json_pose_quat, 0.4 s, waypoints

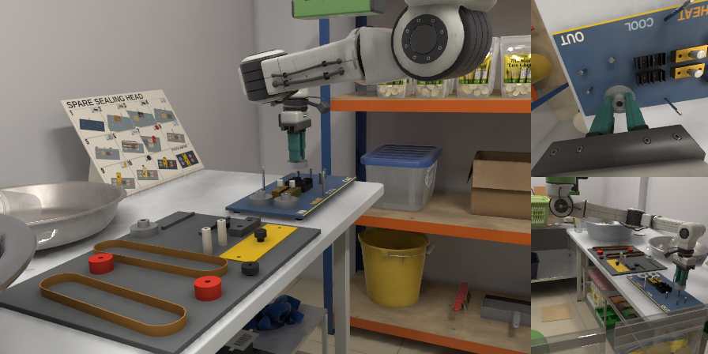R 764 -441 91, 0 1 -100, -1 100 1, 23. Base. Camera 207 779 348, 46 -86 -23, -88 -47 -4
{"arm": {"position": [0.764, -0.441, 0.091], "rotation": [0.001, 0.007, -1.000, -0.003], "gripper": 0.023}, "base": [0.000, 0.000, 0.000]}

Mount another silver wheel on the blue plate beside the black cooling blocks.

{"arm": {"position": [0.765, -0.443, 0.088], "rotation": [0.000, 0.003, -1.000, 0.001], "gripper": 0.013}, "base": [0.000, 0.000, -0.001]}
